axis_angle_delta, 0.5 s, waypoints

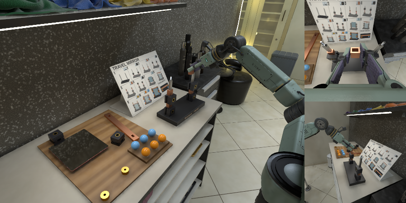R 709 -489 277, 76 -13 -64, -13 -99 4, 25. Base. Camera 320 401 625, 51 -70 -50, -81 -59 1

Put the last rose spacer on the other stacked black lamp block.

position: 2.1 -10.7 2.7; rotation: 0.07 -0.98 0.18 9.5; gripper: 1.3
base: 0.1 0.0 0.0
